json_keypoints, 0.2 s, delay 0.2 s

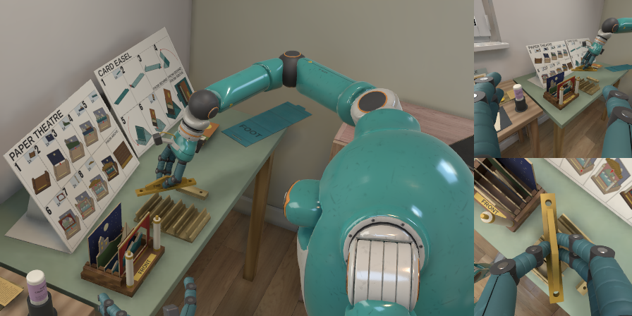R 516 -184 914, 33 16 -93, 59 -80 8, 3, tips 0 -10 145, 12 9 146, -12 10 147. L 380 292 1051, 62 -78 -8, -78 -62 -4, 126, tips 0 75 145, 12 -74 147, -12 -74 147. Base. Camera 147 896 1790, 14 -81 -57, -97 -23 9
{"right": {"points": [475.7, -203.0, 1025.2, 509.2, -174.8, 912.8, 522.7, -193.2, 914.6], "thumb": [0.0, -10.0, 145.5], "index": [11.5, 9.4, 146.5], "middle": [-11.5, 10.5, 147.1]}, "left": {"points": [304.9, 385.1, 1060.6, 322.8, 246.4, 1047.5, 436.9, 337.4, 1053.8], "thumb": [0.0, 75.2, 145.4], "index": [11.5, -74.1, 146.5], "middle": [-11.5, -74.1, 146.5]}, "base": [0.0, 0.0, 0.000]}

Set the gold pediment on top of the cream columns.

{"right": {"points": [467.0, -120.6, 1051.2, 486.5, -81.7, 939.0, 503.9, -91.4, 940.4], "thumb": [0.0, 12.1, 133.6], "index": [11.5, -6.8, 138.1], "middle": [-11.5, -9.5, 137.1]}, "left": {"points": [304.8, 385.1, 1060.7, 322.7, 246.3, 1047.7, 436.8, 337.4, 1053.9]}, "base": [-0.1, 0.0, 0.000]}
